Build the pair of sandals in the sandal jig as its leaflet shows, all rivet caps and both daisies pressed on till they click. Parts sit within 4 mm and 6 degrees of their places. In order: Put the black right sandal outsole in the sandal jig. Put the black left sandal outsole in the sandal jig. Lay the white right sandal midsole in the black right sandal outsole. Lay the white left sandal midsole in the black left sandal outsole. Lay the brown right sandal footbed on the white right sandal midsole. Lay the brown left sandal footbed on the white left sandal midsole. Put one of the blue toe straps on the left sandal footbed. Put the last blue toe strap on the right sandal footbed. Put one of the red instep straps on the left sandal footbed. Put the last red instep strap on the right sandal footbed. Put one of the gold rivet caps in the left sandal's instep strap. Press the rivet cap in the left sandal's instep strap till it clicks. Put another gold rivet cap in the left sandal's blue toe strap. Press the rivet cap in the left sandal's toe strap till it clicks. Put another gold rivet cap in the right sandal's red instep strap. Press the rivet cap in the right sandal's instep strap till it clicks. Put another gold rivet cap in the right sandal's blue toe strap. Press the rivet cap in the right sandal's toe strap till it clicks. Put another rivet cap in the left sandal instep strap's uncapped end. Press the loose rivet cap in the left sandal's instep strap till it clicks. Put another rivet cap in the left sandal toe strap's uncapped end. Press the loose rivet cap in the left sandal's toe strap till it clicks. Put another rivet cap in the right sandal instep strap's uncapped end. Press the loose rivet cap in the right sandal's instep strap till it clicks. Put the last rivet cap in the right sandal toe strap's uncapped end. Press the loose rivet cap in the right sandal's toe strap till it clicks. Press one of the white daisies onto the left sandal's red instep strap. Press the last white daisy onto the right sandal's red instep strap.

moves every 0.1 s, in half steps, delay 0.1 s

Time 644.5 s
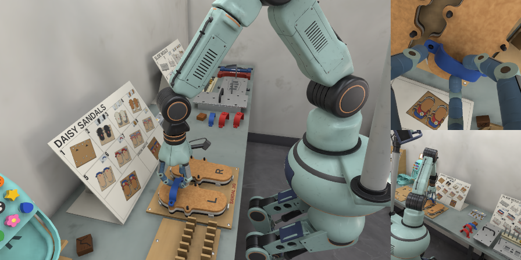C533 R487629382499600498474498403040t500453646i516509647m483509647e542501402

hold
R501502498
hold
R500500500
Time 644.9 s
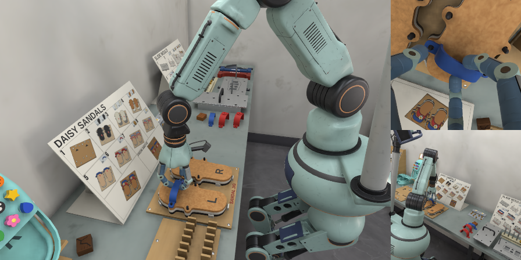C533 R487631382499600498474498403040t500453646i516509647m484509647e541502402

Ri504502499m496502499
hold
hold
Ri503502499m496502499
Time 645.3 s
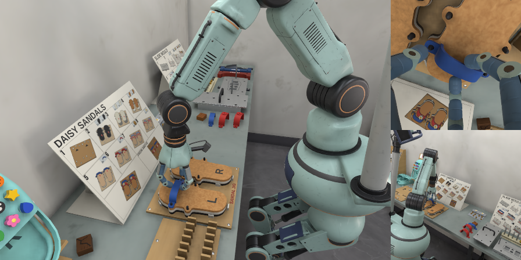C533 R487631382499600498474498403044t500453646i519511646m481510646e541502402

Ri505503500m495503500
Ri505503500m495504500
Ri506504501m494504501
Ri506504501m494504501
